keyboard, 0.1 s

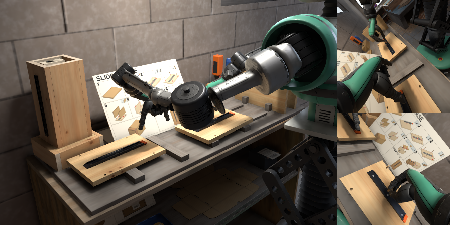R 174 505 1258, 4 100 -2, -91 4 42, 0, tips 15 38 124, 24 53 125, 7 51 125, -10 41 61, -21 40 56. L -63 482 1075, 0 100 0, -79 0 -61, 72, tips 15 13 123, 15 -106 124, 6 -44 74, -10 -40 66, -21 -39 59. Base. Camera 1454, -1 38 92, 100 3 0

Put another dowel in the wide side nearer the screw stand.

R> a1 s23
